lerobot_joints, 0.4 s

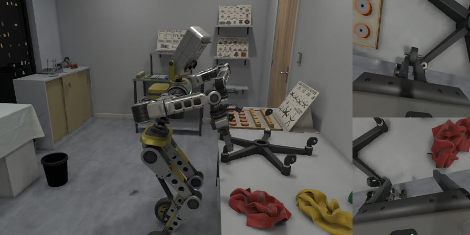R joints 81 111 -65 121 -83 81 11, 318 -470 183, 37 0 -93, 0 -100 0, 110. L joints 108 29 -97 131 -92 84 102, 334 67 128, 27 1 -96, 1 -100 -1, 13. Torso joints 314. Base. Camera 238 -1546 634, -13 94 -31, 99 14 0
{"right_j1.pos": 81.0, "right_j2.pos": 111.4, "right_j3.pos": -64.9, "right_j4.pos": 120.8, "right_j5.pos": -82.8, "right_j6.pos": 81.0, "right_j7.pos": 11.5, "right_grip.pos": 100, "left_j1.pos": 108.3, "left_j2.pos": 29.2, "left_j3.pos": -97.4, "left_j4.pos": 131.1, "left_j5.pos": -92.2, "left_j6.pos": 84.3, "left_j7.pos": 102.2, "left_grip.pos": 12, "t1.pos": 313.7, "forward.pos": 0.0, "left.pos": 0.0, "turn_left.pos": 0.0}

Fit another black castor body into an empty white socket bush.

{"right_j1.pos": 81.0, "right_j2.pos": 111.4, "right_j3.pos": -65.0, "right_j4.pos": 120.8, "right_j5.pos": -82.8, "right_j6.pos": 80.8, "right_j7.pos": 11.4, "right_grip.pos": 100, "left_j1.pos": 108.1, "left_j2.pos": 26.1, "left_j3.pos": -96.8, "left_j4.pos": 131.3, "left_j5.pos": -91.9, "left_j6.pos": 84.4, "left_j7.pos": 105.6, "left_grip.pos": 0, "t1.pos": 313.9, "forward.pos": 0.0, "left.pos": 0.0, "turn_left.pos": 0.0}
